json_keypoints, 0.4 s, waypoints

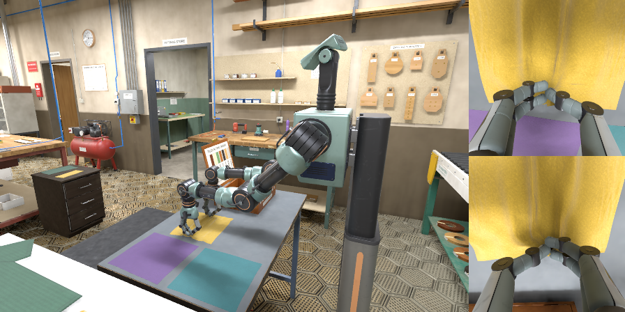R 608 -104 813, 2 7 -100, 100 5 3, 0, tips 0 -3 137, 12 5 141, -12 11 142. L 601 102 812, 2 -7 -100, -100 -6 -2, 0, tips 0 6 139, 12 -6 141, -12 -7 141. Base. Camera -59 1002 1458, 42 -88 -24, -90 -43 0
{"right": {"points": [605.3, -112.5, 932.2, 597.9, -104.9, 812.3, 617.9, -103.9, 812.8], "thumb": [0.0, -3.3, 137.3], "index": [11.5, 5.0, 140.9], "middle": [-11.5, 11.0, 141.9]}, "left": {"points": [597.5, 110.2, 931.6, 590.5, 101.2, 811.7, 610.5, 102.4, 812.2], "thumb": [0.0, 5.9, 138.5], "index": [11.5, -5.9, 141.3], "middle": [-11.5, -6.7, 141.1]}, "base": [0.0, 0.0, 0.000]}

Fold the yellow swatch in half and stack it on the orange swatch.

{"right": {"points": [603.4, -112.8, 930.0, 595.0, -105.1, 810.2, 615.0, -104.1, 810.5], "thumb": [0.0, 4.4, 136.0], "index": [11.5, -3.8, 139.9], "middle": [-11.5, -1.1, 139.9]}, "left": {"points": [596.2, 110.8, 929.4, 589.7, 101.9, 809.5, 609.6, 103.1, 810.0], "thumb": [0.0, -2.6, 136.5], "index": [11.5, 2.4, 140.0], "middle": [-11.5, 2.6, 140.2]}}
